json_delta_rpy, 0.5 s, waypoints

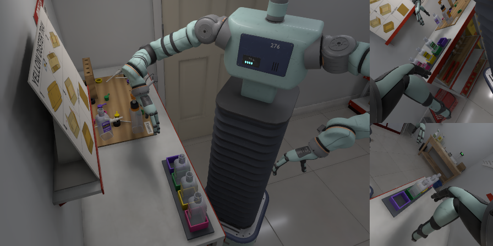R 388 -294 219, 1 0 -100, 56 83 1, 81, tips 13 -10 103, 18 88 105, 4 89 105. L 337 209 183, 0 0 -100, -50 87 0, 81, tips 13 10 103, 18 -89 104, 3 -90 105. Base. Camera 1014 160 879, -68 -34 -65, -46 89 1

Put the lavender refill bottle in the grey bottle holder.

{"right": {"position": {"x": -26.9, "y": -187.6, "z": -9.8}, "rotation": {"roll": -0.3, "pitch": 0.3, "yaw": 5.9}, "thumb": {"thumb_x": 0.0, "thumb_y": 0.2, "thumb_z": 0.2}, "index": {"index_x": -0.1, "index_y": -0.6, "index_z": 0.4}, "middle": {"middle_x": 0.1, "middle_y": -0.5, "middle_z": -0.2}}, "left": {"position": {"x": 0.2, "y": -0.2, "z": -0.2}, "rotation": {"roll": 0.1, "pitch": -0.1, "yaw": 0.0}}}
